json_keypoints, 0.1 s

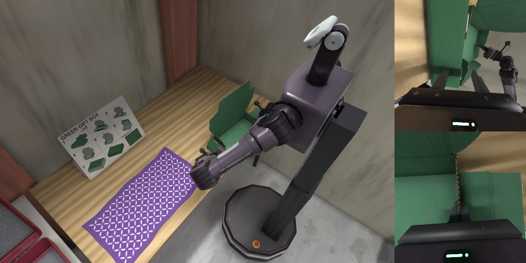R 338 -267 798, 41 -3 -91, -7 -100 0, 3. L 305 84 868, -6 -86 -50, -4 -50 86, 55. Base. Camera -84 854 2073, 40 -50 -77, -77 -64 1
{"right": {"points": [288.9, -264.0, 907.5, 338.4, -255.9, 797.8, 336.9, -278.9, 797.9]}, "left": {"points": [312.5, 187.3, 928.2, 304.1, 65.0, 900.3, 306.9, 102.9, 835.2]}, "base": [0.0, 0.0, 0.000]}

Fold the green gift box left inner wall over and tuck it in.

{"right": {"points": [287.9, -264.2, 898.2, 336.0, -254.7, 788.0, 334.5, -279.2, 788.0]}, "left": {"points": [314.2, 184.2, 926.6, 305.9, 61.8, 898.8, 308.6, 99.6, 833.7]}, "base": [0.1, 0.0, 0.000]}
